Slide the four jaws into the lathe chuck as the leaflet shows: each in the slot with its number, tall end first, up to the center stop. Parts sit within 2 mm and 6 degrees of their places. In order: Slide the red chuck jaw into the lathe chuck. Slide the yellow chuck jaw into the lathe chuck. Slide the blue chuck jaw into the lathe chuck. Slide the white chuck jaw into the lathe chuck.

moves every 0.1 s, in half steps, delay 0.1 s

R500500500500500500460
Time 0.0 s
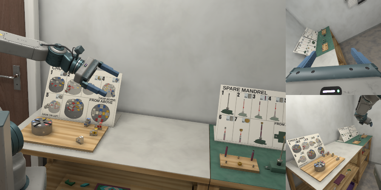C520 R475601550592537487472538412110e340565526

R498506511501504502460
R493516526502510506460
R490528547503522514460
R488540563506536521462
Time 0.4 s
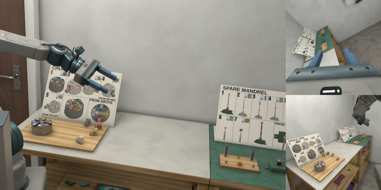C520 R473604555589541480464538415039e343565529

R486546574512546525500
R483548577515552527500
R481548578519554527500e579526589
R481548578523556527500e582536591
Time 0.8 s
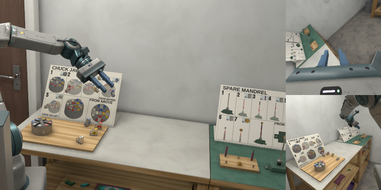C520 R470614571568559457430535438030e358567546

R483548577525556525500
R483548577528554522500
R483548577531554518500
R483548577532556516500
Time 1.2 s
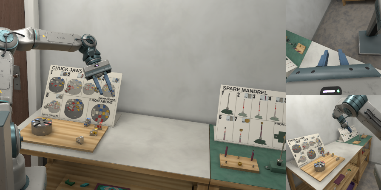C520 R466624587538577449408531477030e375575561

R485548577532556511500
R485548577533556509500e559542537
R483548577534556504500
R485550577534556500500
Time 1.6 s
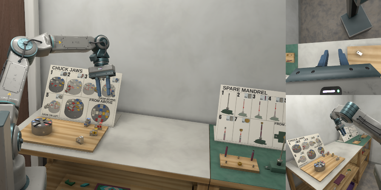C520 R462635603513590458406524522030e388584570

R484552575535556497500
R483554573534556493500
R483556573534556489500
R485558572533556485500e476528516
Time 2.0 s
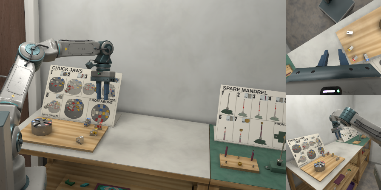C520 R458647620504598480427516566030e391589573

R484558570531556481500
R486562570528556478500
R485564568526556477500
R488564564524556474500
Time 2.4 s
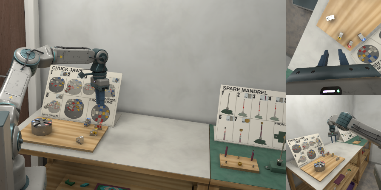C520 R455660635513599496461509592030e384597576

R487568561521554471500e448568522
R486570557519552471500e454580524
R489572554513544473500
R493572548509534479500
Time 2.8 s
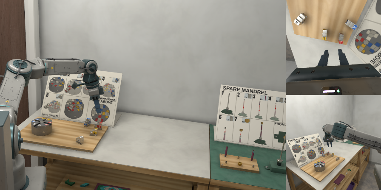C520 R452673645529596500493502600030e375612581

R493566537506520487500
R495552526502510495500
R497530514
hold
